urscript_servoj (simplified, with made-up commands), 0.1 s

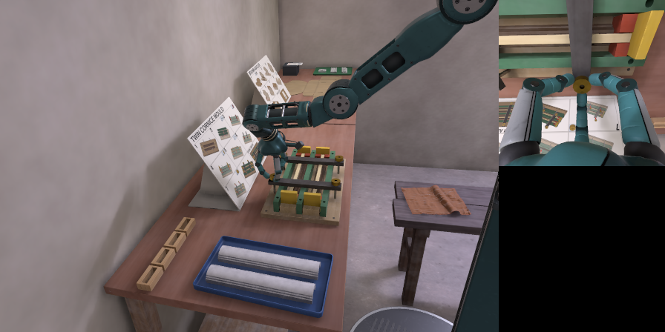R joints -14 40 42 -36 -101 -65, 550 57 90, 0 1 -100, 21 98 0, 28, tips 0 -22 151, 19 11 151, -19 11 151. Torso joints 835. Base. Camera -26 944 701, 54 -70 -47, -82 -57 -8
servoj([-0.2522, 0.6994, 0.7398, -0.6197, -1.7555, -1.1305])
rq_move(208)
set_thumb([0.000, -0.022, 0.151])
set_index([0.019, 0.011, 0.151])
set_middle([-0.019, 0.011, 0.151])
set_torso([0.835])
set_base([0.000, 0.000, 0.0000])

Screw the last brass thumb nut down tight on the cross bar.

servoj([-0.2691, 0.5371, 1.0432, -0.6933, -1.5784, -1.5711])
rq_move(201)
set_thumb([0.000, -0.024, 0.150])
set_index([0.020, 0.012, 0.150])
set_middle([-0.020, 0.012, 0.151])
set_base([0.000, 0.000, -0.0003])
